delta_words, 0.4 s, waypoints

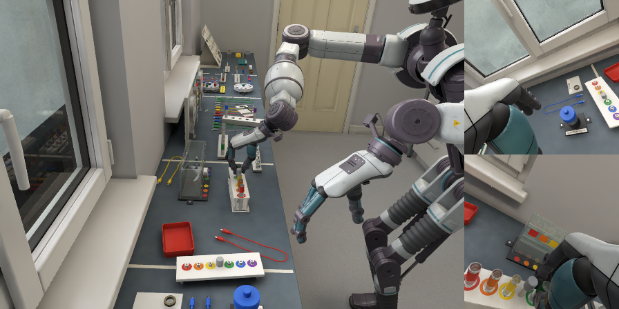R 53 675 1142, -8 100 1, -98 -8 17, 4, tips 21 45 153, 34 68 154, 8 70 154. L 218 469 585, 0 100 0, 94 0 34, 119, tips 22 14 152, 30 -130 154, 6 -130 154. Base. Camera 777, 2 48 88, 100 -4 0

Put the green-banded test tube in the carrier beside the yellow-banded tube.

R left 1 down 11 tipaway 0 close 4t502511497i498494498m501495497 L up 1 B500500500
